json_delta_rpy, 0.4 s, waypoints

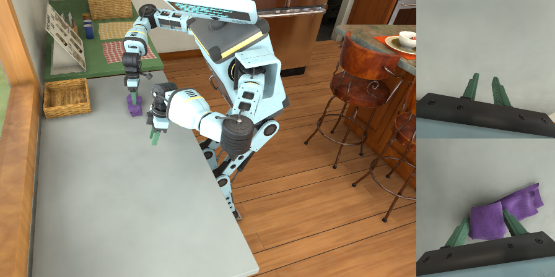R 454 -207 818, 2 10 -99, 26 96 10, 72. L 453 266 940, 26 -1 -97, 3 100 0, 30. Base. Camera 596 1180 1741, -28 -70 -65, -94 33 5

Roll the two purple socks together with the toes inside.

{"right": {"position": {"x": 1.4, "y": 2.9, "z": 3.6}, "rotation": {"roll": -4.3, "pitch": 0.9, "yaw": 0.0}, "grip": 0.59}, "left": {"position": {"x": 0.1, "y": 0.1, "z": -0.1}}, "base": {"forward": -0.1, "left": 0.0, "turn_left": 0.0}}
